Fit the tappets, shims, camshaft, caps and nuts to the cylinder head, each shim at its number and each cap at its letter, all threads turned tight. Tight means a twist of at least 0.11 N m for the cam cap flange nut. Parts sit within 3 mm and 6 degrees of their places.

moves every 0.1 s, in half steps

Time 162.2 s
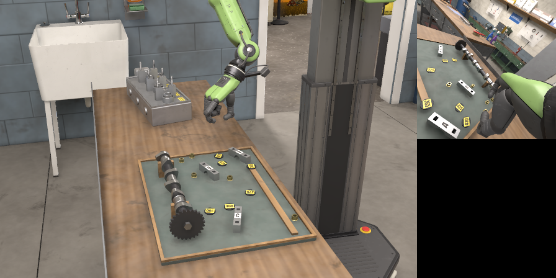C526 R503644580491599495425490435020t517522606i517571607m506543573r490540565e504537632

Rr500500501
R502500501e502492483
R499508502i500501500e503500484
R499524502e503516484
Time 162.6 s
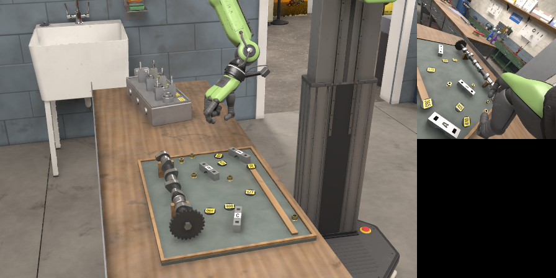C526 R503645580491599495425490435023t516520607i517573608m506543575r490540566e504537631

R500542500500500500500e498546514
R501554498e498584561
R500556500e498598572
R502550501e502578544
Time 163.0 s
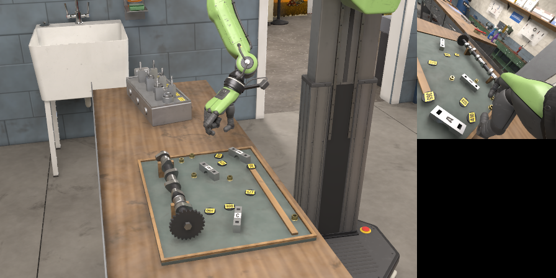C526 R503654580491599495425490435024t516520607i517574608m506543575r490540566e504552640

R503542497e501550511
R502540494e500538494
R501540496e497528482
R501532498e503484413
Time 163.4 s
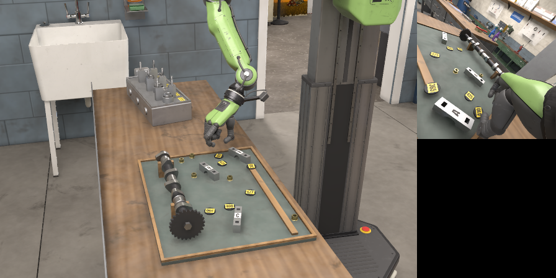C526 R503663580491599494425490434024t516520607i517574608m506543575r490540566e504561640

R502516501e503474420
hold
hold
hold
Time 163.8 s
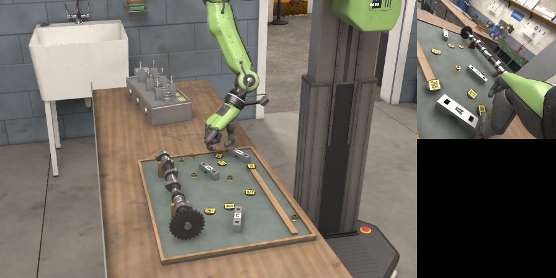C526 R504666580491599495425490435024t516520607i517574608m506543575r490540566e504558630

hold
R497504500501498498500
R496510499504496495500
R497516500505492491500
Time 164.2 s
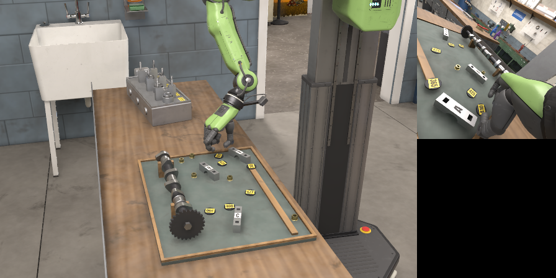C526 R503667580493600496426492434024t516520607i517574608m506543575r490540566e504558629

R499520502508486488500
R499520502506482490500
R498518499505480494500
R500516500500482497500
